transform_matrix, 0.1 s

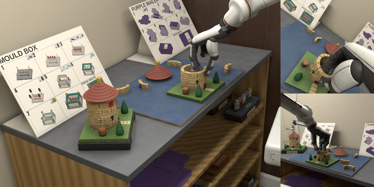R 471 -88 99, 3 0 -100, 97 -23 3, 10, tips 21 51 176, 34 81 178, 9 84 178, -15 60 80, -31 59 72. Base. Camera 31 1316 708, 41 -80 -43, -90 -43 -6
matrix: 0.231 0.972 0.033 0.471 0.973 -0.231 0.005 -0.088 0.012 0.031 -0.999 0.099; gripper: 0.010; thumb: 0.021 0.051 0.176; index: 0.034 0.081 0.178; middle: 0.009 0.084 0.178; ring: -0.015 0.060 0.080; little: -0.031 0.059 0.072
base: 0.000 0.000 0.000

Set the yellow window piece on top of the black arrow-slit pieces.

matrix: 0.231 0.972 0.035 0.471 0.973 -0.231 0.004 -0.088 0.012 0.033 -0.999 0.096; gripper: 0.000; thumb: 0.022 0.054 0.176; index: 0.033 0.079 0.178; middle: 0.009 0.082 0.177; ring: -0.014 0.060 0.081; little: -0.030 0.059 0.073
